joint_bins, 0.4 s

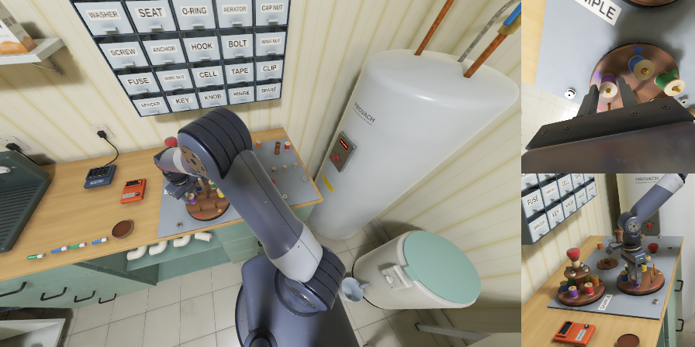R joints -42 47 75 0 57 -6, 449 351 71, 0 1 -100, 74 -67 -1, 38. Torso joints 560. Base. Camera 22 146 700, 61 -13 -78, -20 -98 1

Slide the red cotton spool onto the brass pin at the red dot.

128 126 128 128 130 128 97 128 128 128 128
